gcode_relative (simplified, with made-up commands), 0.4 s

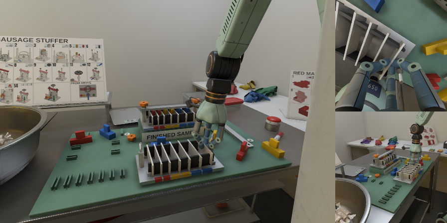R 331 -33 935, 3 9 -100, -12 -99 -9, 2, tips 0 -11 147, 6 5 145, -6 5 146. Base. Camera -62 267 1225, 86 -36 -35, -38 -92 2

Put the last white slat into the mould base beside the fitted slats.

G91 G1 X-0.2 Y0.8 Z-6.8 A0.0 B0.0 C0.0 S0.0
